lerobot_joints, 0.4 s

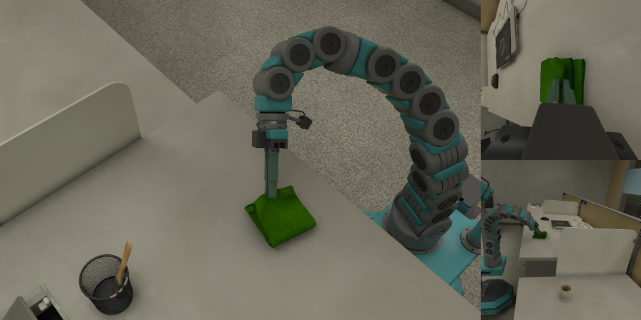R joints 18 3 19 13 9 35 -4, 488 -197 902, 50 54 -68, -18 -70 -69, 6. Torso joints 216. Camera 944 204 1851, -40 -43 -81, -75 66 1
{"j1.pos": 18.4, "j2.pos": 3.4, "j3.pos": 18.8, "j4.pos": 12.6, "j5.pos": 9.5, "j6.pos": 34.9, "j7.pos": -4.1, "grip.pos": 7, "t1.pos": 215.7}

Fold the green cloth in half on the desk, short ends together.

{"j1.pos": 18.8, "j2.pos": 3.2, "j3.pos": 21.5, "j4.pos": 13.6, "j5.pos": 9.6, "j6.pos": 34.0, "j7.pos": -4.9, "grip.pos": 27, "t1.pos": 215.8}
